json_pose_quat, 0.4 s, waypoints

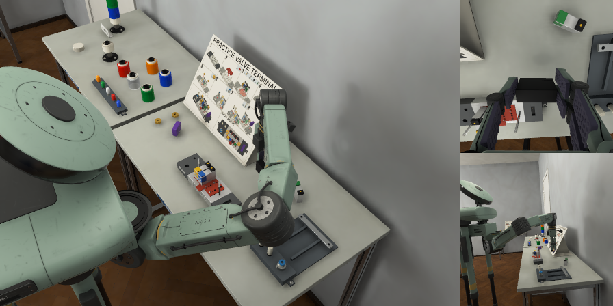R 686 105 139, 0 0 -100, 4 -100 0, 53. Base. Camera 152 -645 1115, 33 62 -71, 88 -47 1
{"arm": {"position": [0.686, 0.105, 0.139], "rotation": [0.002, 1.000, 0.021, 0.000], "gripper": 0.053}, "base": [0.000, 0.000, 0.000]}

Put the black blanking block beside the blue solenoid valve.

{"arm": {"position": [0.623, 0.151, 0.140], "rotation": [0.001, 0.924, -0.383, -0.001], "gripper": 0.042}}
